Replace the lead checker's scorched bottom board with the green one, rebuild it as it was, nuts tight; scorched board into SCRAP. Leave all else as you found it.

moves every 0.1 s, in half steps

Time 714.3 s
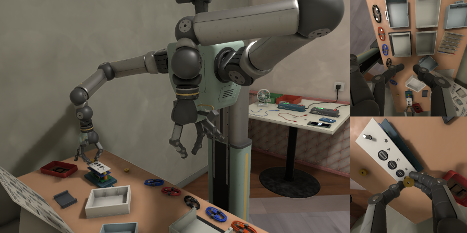C518 R390640527500600500402500480017t500482644i523510644m500517647r477581644e405544595 L506578407500600500422500438018t500518645i523397629m500483647r477397629e579496400

R504496499500522500500
hold
R502498499
Rt500506498m500492498
Rt500502500i500499500m500497500
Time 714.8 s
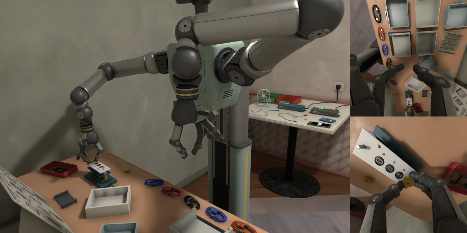C518 R391640527500600500400500500018t500482644i523510644m500518647r477581644e405545595 L506578407500600500422500438018t500518645i523397629m500483647r477397629e579496400

R502498499500498500500t500499500i500501500m500501500
R502498499500494500500
R502498499500490500500t500499500i500501500
R500498500500488500500i500501500m500501500
R500498500500480500500t500497500i500503500m500503500
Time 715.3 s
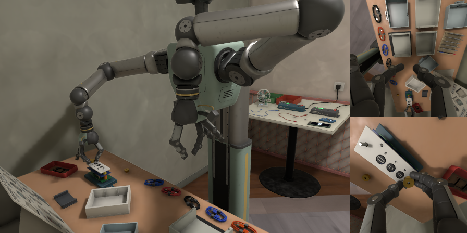C518 R391639527500600500400500491022t500480645i523511644m500520647r477581644e405545594 L506578407500600500422500438018t500518645i523397629m500483647r477397629e579496400

R499496503500454500500t500494500i500508501m500505500r500507496
R498496501499426498500t500493500i500509502m500503500r500512493
R496498501499404498500t500496500i500508502m500502499r500515490
R496498500497392499500t500499500i500506501m500500499r500513490
R497498499498386501500r500508493e496490489
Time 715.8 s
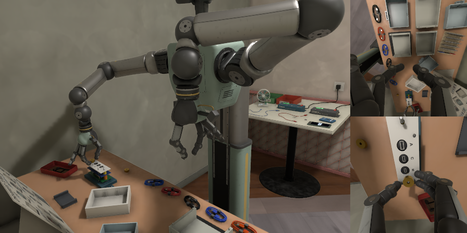C518 R389639527500600500438500422031t500474645i523522646m500523646r477595636e404544594 L506578407500600500422500438018t500518645i523397629m500483647r477397629e579496400

R499498496500386500500r500507494
R500498494500386500500
R500500496499384498500r500506495e495488487
R500498496499382498500r500506494
R502498495499386498500r500504496
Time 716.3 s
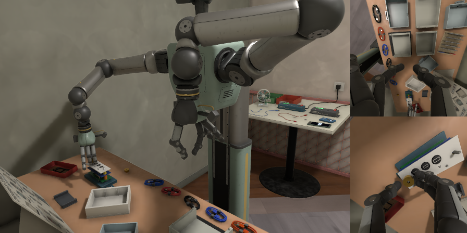C518 R389639525500600500540500408031t500475645i523523646m500523646r477600631e403540592 L506578407500600500422500438018t500518645i523397629m500483647r477397629e579496400

R505498496500386500500r500503497
R505498496498384501500r500502498
R505498496499386498500e497486486
R508500499499384498500 Le496498500
R508498499498382501500e496488489
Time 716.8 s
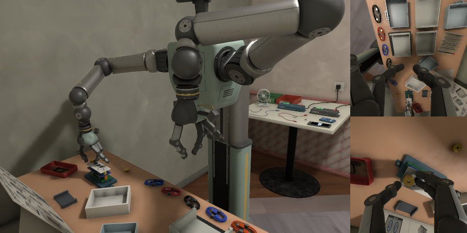C518 R390639524500600500598500482031t500475645i523523646m500523646r477599632e403538590 L506578407500600500422500438018t500518645i523397629m500483647r477397629e579495400

R510500503500384500500e497486493
R506496500499386498500r500503498e496486491
R508500503499386498500 Le496500500
R508496503499386498500r500504496
R507496506500384500500r500502498
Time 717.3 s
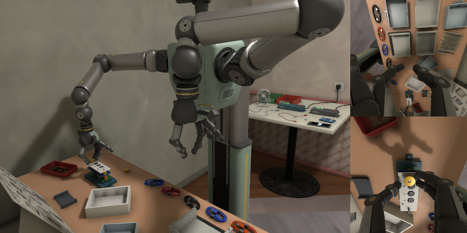C518 R392639524500600500554499584031t500475645i523523646m500523646r477602630e402533589 L506578407500600500422500438018t500518645i523397629m500483647r477397629e579495400

R505502509500384500500
R503498507497384499500
R503498507499386498500
R501498508499384498500
R498498507499384498500
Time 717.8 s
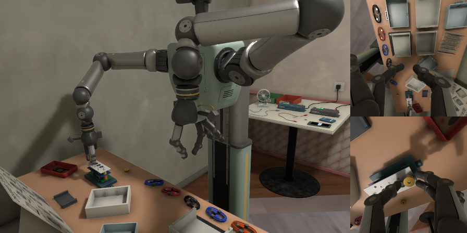C518 R392639526501600500450500586031t500475645i523523646m500523646r477602629e403531589 L506578407500600500422500438018t500518645i523397629m500483647r477397629e579496400

R498500507498384501500e500484494
R498500505498386501500
R498500505500392500500
R498500505500432500500
hold
